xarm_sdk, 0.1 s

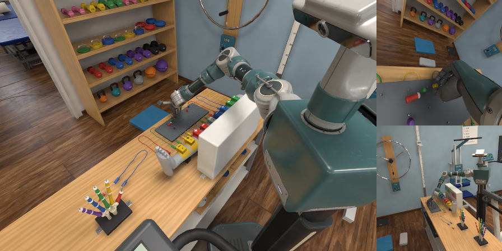R 373 -665 802, 0 0 -100, 18 -98 0, 17, tips 15 31 124, 21 64 125, 4 63 125, -13 62 121, -28 65 110. Base. Camera 340 265 1577, -4 -73 -68, -100 6 -1
arm.set_servo_cartesian([373.1, -664.8, 801.7, -180.0, -0.1, 10.6])
arm.set_gripper_position(154)
arm.move_thumb(14.8, 30.8, 124.2)
arm.move_index(21.0, 63.8, 125.0)
arm.move_middle(4.0, 62.5, 125.1)
arm.move_ring(-12.8, 62.5, 121.3)
arm.move_little(-28.0, 65.0, 109.6)
base.move(0.0, 0.0, 0.0)

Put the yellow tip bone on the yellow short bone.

arm.set_servo_cartesian([372.4, -665.2, 793.1, -179.9, 0.3, 10.2])
arm.set_gripper_position(106)
arm.move_thumb(14.9, 34.0, 124.1)
arm.move_index(21.1, 61.1, 125.0)
arm.move_middle(4.0, 59.1, 125.2)
arm.move_ring(-12.8, 59.6, 121.3)
arm.move_little(-27.5, 60.6, 109.6)
base.move(-0.2, -0.1, 0.0)
